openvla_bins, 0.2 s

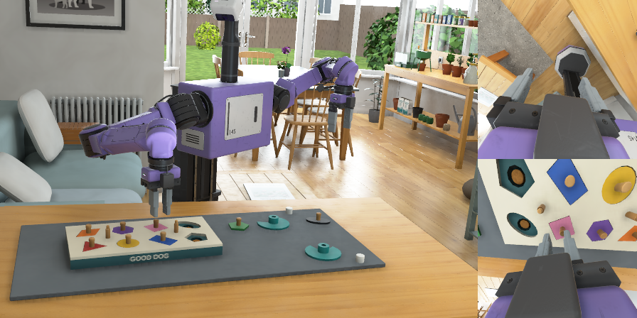R -214 140 1595, -5 97 26, -82 11 -56, 26. L 367 -118 2136, -5 96 26, -66 17 -74, 94. Base. Camera 658, 5 -96 -26

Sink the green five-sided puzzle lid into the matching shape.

149 120 137 128 127 129 72 128 128 128 128 128 128 255 128 128 128
